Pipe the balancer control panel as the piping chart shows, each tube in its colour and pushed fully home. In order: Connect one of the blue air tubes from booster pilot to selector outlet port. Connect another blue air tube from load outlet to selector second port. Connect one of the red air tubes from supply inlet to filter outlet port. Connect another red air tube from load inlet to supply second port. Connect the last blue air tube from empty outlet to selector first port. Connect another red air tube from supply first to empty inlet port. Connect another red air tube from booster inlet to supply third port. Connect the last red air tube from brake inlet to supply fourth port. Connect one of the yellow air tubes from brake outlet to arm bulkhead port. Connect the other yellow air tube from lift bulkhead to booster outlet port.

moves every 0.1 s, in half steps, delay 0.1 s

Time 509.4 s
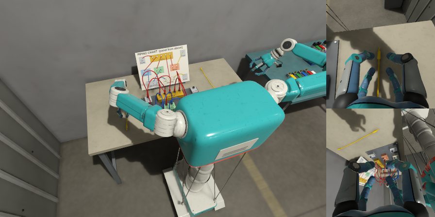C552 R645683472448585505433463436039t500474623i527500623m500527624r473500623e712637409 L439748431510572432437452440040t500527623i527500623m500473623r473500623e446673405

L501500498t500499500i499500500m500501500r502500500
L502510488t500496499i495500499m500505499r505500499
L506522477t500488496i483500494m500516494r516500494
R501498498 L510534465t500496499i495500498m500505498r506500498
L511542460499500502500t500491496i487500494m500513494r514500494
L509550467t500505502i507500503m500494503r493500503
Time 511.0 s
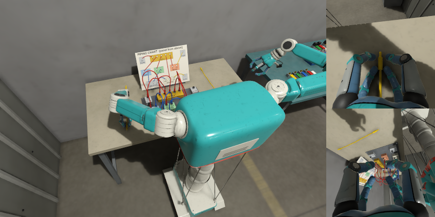C552 R645683472448585505433463436039t500474623i527500623m500527624r473500623e712637409 L441763422509573432437451440028t500524623i523500623m500482621r482500621e444681401

Lt500495500i495500500m500499503r500500502
Li495500500m500500502r501500502
L499508496t500495500i495500500m500502501r502500501
Lt500495500i495500500m500496502r496500502
Lt500495500i495500500m500496502
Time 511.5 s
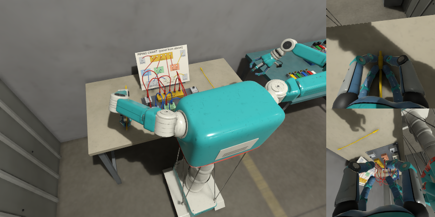C552 R645683472448585505433463436039t500474623i527500623m500527624r473500623e712637409 L441764422509573432437451440017t500516623i517500623m500486622r485500622e445681401

L500506494t500495500i495500500
Lt500495500i494500500
Lt500495500i494500500
Lt500495500i494500500
Lt500495500i494500500
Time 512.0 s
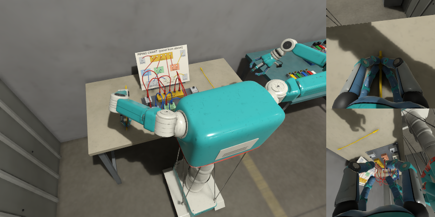C552 R645683472448585505433463436039t500474623i527500623m500527624r473500623e712637409 L441764422509573432437451440010t500509623i509500624m500486621r485500622e445681401

Lt500495500i494500500
Lt500497499i497500498m500497501r498500501
Lt500493495i487500492m500507497r507500497
Lt500483487i473500479m500522487r522500487
Lt500475479i464500465m500532475r532500475
Lt500475479i463500463m500532473r533500473
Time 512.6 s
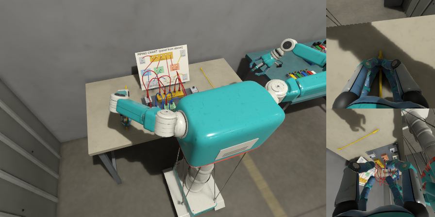C552 R645683472448585505433463436039t500474623i527500623m500527624r473500623e712637409 L441764422509573432437451440003t500504621i506500623m500488620r487500621e445681401

hold
hold
L499472496e488472492
L497436495504504499500e470442482
L494398498515512501500t500480484i466500468m500530477r529500477e454408461
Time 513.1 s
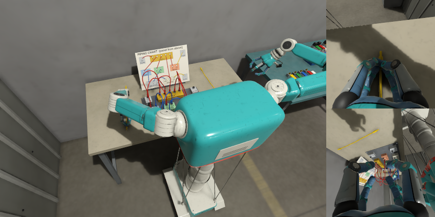C552 R644683472448585505433463436039t500474623i527500623m500527624r473500623e712637409 L441758421508573432436452440001t500503620i506500623m500488620r488500620e442675399

L493378496523520501500t500485489i472500477m500523485r523500485e450392441
L493368496528524499500
L491366497532528498500t500482486i469500472m500526480r526500480
L491368497533530496500t500480484i466500468m500529477r529500477
L491368497532530494500t500481485i467500469m500528478r528500478
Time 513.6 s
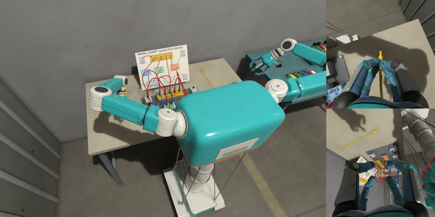C552 R645683472448585505433463436039t500474623i527500623m500527624r473500623e712636409 L438721421494590457421470447001t500503620i506500623m500488621r488500621e431649379

L490368492532528492500t500485489i471500477m500523484r523500484
L489370488532528492500
L490370486530528491500
L491370482529528489500
L490370480528528486500
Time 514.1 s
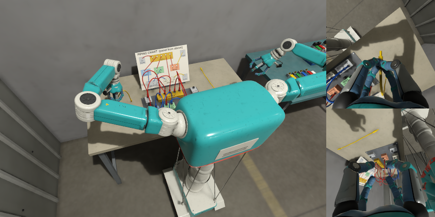C552 R645683472448585505433463436039t500474623i527500623m500527624r473500623e712637409 L435690419493599484408488462001t500503620i506500623m500488621r488500621e431635355

L491372478526528485500i471500476
L492372478527528484500
L499372478527528482500
L518376479525526483500
R498500499 L541384480520522484500
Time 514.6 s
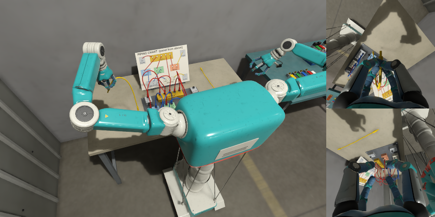C552 R645683472448585505433463436039t500474623i527500623m500527624r473500623e712637409 L435656413507599509401508487001t500503620i506500623m500488621r488500621e434630341

R488504504 L568398480515518486500
R476512509 L592414484513514487500t500483487i470500474m500525482r525500482
R465520511 L609432490510512491500
R458524513501500503500 L615446496506508494500t500481485i467500470m500528479r528500479e506476521
R453526516 L620458507504506495500t500479483i465500466m500531475r531500475e508470534
